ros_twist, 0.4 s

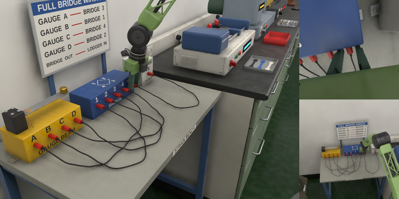R 961 -213 41, 15 -8 -98, -47 -88 0, 32. Base. Camera 831 842 542, 5 -88 -47, -100 -5 0

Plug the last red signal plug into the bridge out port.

twist: {linear: {x: -0.005, y: 0.003, z: 0.029}, angular: {x: 0.00, y: 0.00, z: 0.00}}
gripper: {position: 0.032}
cmd_vel: {linear: {x: 0.000, y: 0.000}, angular: {z: 0.000}}
